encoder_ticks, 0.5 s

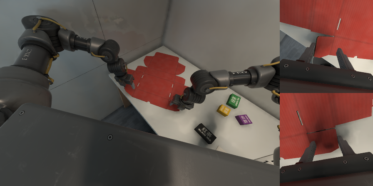R joints 88 25 -114 125 -67 -25 15, 414 -165 17, 15 7 -99, -15 -99 -9, 62. L joints 92 35 -109 118 -61 -12 -18, 466 178 60, 11 -19 -98, -14 -97 18, 61. Torso joints 705. Base. Camera 115 16 604, 50 12 -86, 23 -97 0
3045,2338,746,3467,1288,1764,2215,62,3092,2444,803,3392,1356,1914,1848,61,705,0,0,2048

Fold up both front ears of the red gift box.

3043,2340,750,3468,1297,1760,2210,60,3097,2405,854,3414,1372,1938,1914,43,704,0,0,2048
